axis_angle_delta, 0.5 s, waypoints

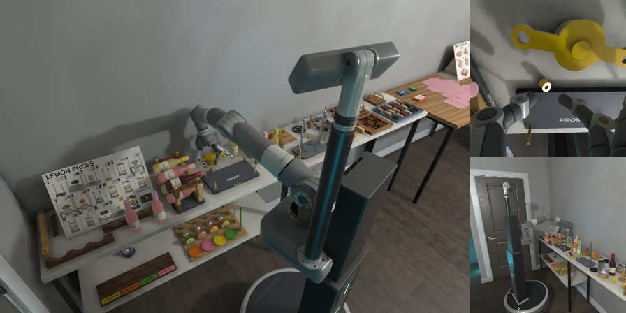R 714 -81 864, -26 5 -96, -30 -95 3, 36, tips 0 -31 176, 30 125 157, 0 28 178, -30 122 159. Base. Camera -285 716 1906, 56 -55 -62, -71 -70 -1

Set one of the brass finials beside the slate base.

position: 0.2 0.3 -3.9; rotation: -0.44 -0.89 0.11 0.5; thumb: 0.0 0.0 0.0; index: 0.0 0.0 0.0; middle: 0.0 0.0 0.0; ring: 0.0 0.3 -0.3
